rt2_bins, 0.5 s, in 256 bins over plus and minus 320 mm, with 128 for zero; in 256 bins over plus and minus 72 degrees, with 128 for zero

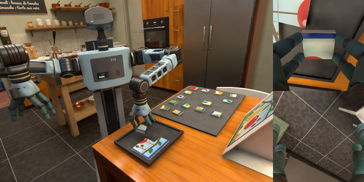R 452 -362 260, 0 0 -100, 43 91 0, 112, tips 19 -66 131, 19 66 131, -19 66 131, -19 -66 131. L 460 64 72, -1 1 -100, -79 -61 0, 45, tips 19 31 131, 19 -30 131, -19 -30 131, -19 31 131. Base. Camera 1089 -172 526, -88 31 -36, 36 93 -9

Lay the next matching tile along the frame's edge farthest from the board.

0 128 128 128 128 128 128 0 128 128 128 128 128 128 128 128 128 128 128 128 133 109 124 128 128 111 187 128 128 128 128 128 128 128 128 128 128 128 128 128 128 128
